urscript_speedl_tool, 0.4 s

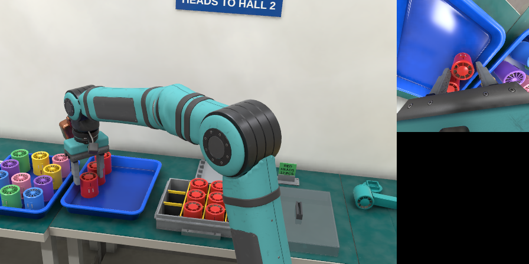R -275 746 1185, -1 100 0, -80 0 -60, 60. Camera 806, 2 45 89, 100 -4 0

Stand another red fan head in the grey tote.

speedl(in_tool([0.000, 0.000, 0.001, 0.00, 0.01, 0.00]), a=5)
rq_move(155)
